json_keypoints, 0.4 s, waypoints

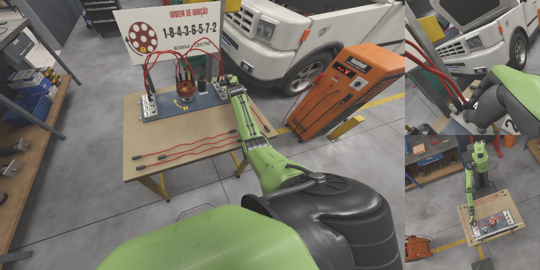R 759 -358 107, 79 33 -51, 41 -91 5, 2, tips 17 34 124, 17 58 125, 7 45 63, -10 43 56. Base. Head -18 56. Camera 115 -22 600, 53 -17 -83, -31 -95 0
{"arm": {"points": [663.6, -396.8, 168.9, 754.4, -347.7, 106.6, 763.4, -367.9, 107.8], "thumb": [16.9, 34.3, 123.6], "index": [16.8, 58.0, 124.8], "middle": [6.6, 44.9, 63.1], "ring": [-10.0, 43.3, 55.9]}, "base": [0.0, 0.0, 0.000], "head": [-0.315, 0.977]}

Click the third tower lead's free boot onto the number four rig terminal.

{"arm": {"points": [665.1, -396.6, 159.2, 755.4, -348.6, 95.6, 763.5, -366.9, 96.5], "thumb": [18.8, 62.0, 111.5], "index": [20.9, 30.9, 111.7], "ring": [-10.0, 43.4, 55.9]}, "base": [-0.1, 0.0, 0.000]}
